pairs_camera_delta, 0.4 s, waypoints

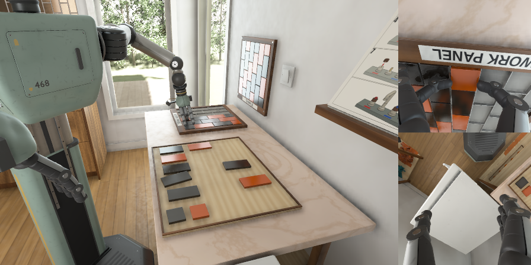R -238 114 293, 0 90 44, 50 -38 78, 126, tips 0 -75 145, 23 74 147, 0 74 147, -23 74 147. L -76 -78 1299, 14 89 43, -25 -39 89, 42, tips 0 31 130, 23 -102 130, 0 -29 131, -23 -102 129. Base. Camera 520, 0 -90 -44

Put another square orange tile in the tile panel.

R: position x=+0 y=+0 z=+0 rotation rx=+0.0 ry=+0.0 rz=-0.1 | L: position x=+0 y=+4 z=+1 rotation rx=+0.1 ry=+0.0 rz=+0.0 grip=-15 thumb thumb_x=+0 thumb_y=-5 thumb_z=-3 index index_x=+0 index_y=-2 index_z=-2 middle middle_x=+0 middle_y=+7 middle_z=-3 ring ring_x=+0 ring_y=-1 ring_z=-1 | base forward=+0 left=+0 turn_left=+0.0
